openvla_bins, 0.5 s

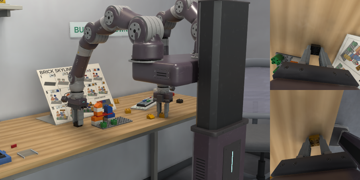R 150 132 1752, 0 98 19, 87 9 -49, 31. L -282 157 1605, 0 98 19, -75 -12 65, 30. Base. Camera 1261, -1 -98 -19

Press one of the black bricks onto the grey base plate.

128 128 128 128 128 128 0 137 94 116 128 129 128 0 128 128 128
